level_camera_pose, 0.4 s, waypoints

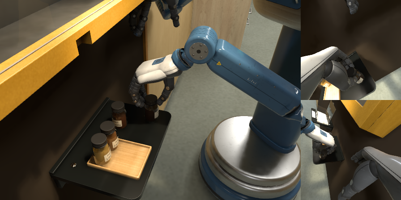R 20 335 869, 0 100 0, -89 0 -45, 136, tips 21 -15 175, 30 148 177, 6 149 178, -18 150 173, -40 147 146. L -5 508 653, -10 99 3, 94 10 -32, 35, tips 22 -39 176, 30 -95 178, 6 -95 177, -18 -90 173, -39 -94 155. Camera 598, -1 62 79, 100 2 0
R505584467500600500411500455136t500500500i500500500m500500500r500500500l500500500 L499627413490599503594510468035t500500500i500500500m500500500r500500500l500500500

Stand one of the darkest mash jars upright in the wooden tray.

L498617408490599503594510468019t502477493i499516496m500508498l500502500
